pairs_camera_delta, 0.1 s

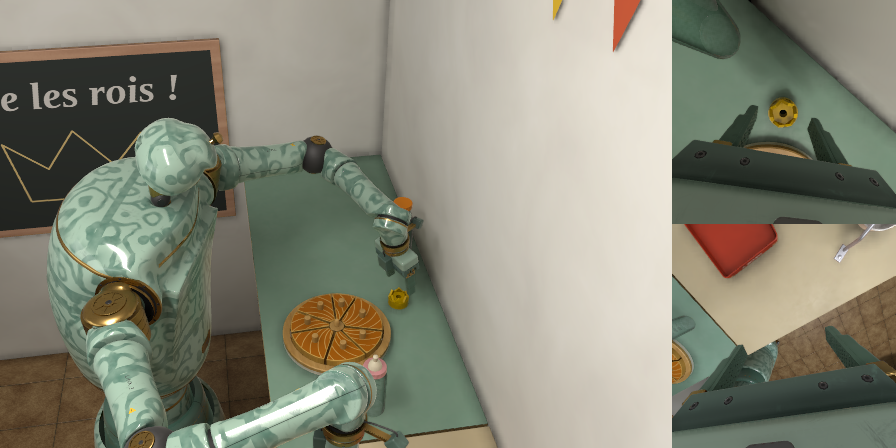R 11 406 1176, -1 79 61, -15 61 -78, 110. L 159 141 1811, 16 70 69, 56 51 -65, 71. Base. Camera 1293, 1 -79 -61

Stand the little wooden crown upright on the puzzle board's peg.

R: position x=+0 y=+0 z=+0 | L: position x=+0 y=+2 z=+1 | base forward=+0 left=+0 turn_left=+0.0
